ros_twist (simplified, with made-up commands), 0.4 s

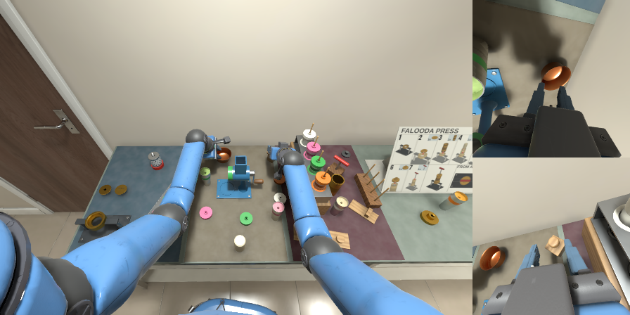R 764 -63 124, 77 20 -61, 17 -98 -11, 51. L 724 198 91, 47 -19 -86, 88 16 44, 28. Base. Camera 106 12 844, 63 10 -77, 16 -99 0

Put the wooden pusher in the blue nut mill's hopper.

right_twist: {linear: {x: 0.027, y: 0.002, z: 0.002}, angular: {x: -0.17, y: -0.21, z: 0.15}}
right_gripper: {position: 0.051}
left_twist: {linear: {x: 0.013, y: -0.052, z: -0.032}, angular: {x: -0.39, y: 0.37, z: 0.65}}
left_gripper: {position: 0.028}
cmd_vel: {linear: {x: 0.000, y: 0.000}, angular: {z: 0.000}}
